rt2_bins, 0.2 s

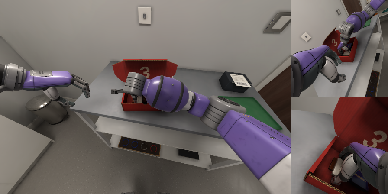R 543 50 29, 2 0 -100, 100 1 2, 75, tips 15 2 124, 21 92 126, 3 92 125, -12 92 122. L 411 243 175, 11 -14 -99, -63 75 -17, 40, tips 15 -19 125, 21 -75 125, 4 -74 125, -12 -75 121. Base. Head 0 48. Camera 179 0 442, 67 0 -74, 0 -100 0

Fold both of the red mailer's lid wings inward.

0 127 127 150 128 118 128 54 128 128 128 128 128 128 128 128 128 128 128 128 134 128 128 128 121 118 147 128 128 128 128 128 128 128 128 128 128 128 128 128 128 128 128 128
